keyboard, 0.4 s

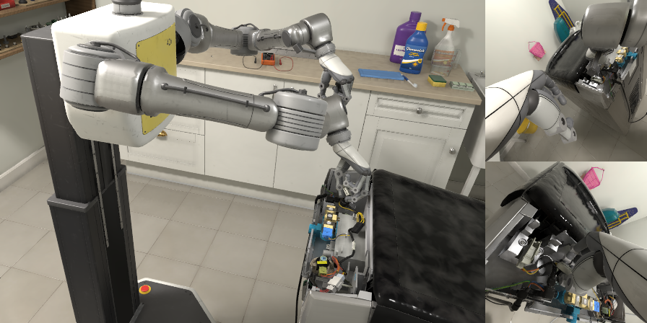R 309 637 911, -22 94 -25, 88 8 -47, 5, tips 18 44 130, 25 68 134, 6 61 131, -11 44 68. L 297 482 1170, 0 100 0, -71 0 70, 16, tips 16 -28 122, 17 -73 124, 7 -47 80, -11 -44 71. Base. Camera 700, 3 51 86, 100 -5 0

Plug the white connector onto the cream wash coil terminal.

R> d2 f2 s2 e1 x4 thumb -2 -18 10 index 1 5 3 middle 1 6 5 ring 0 0 -4
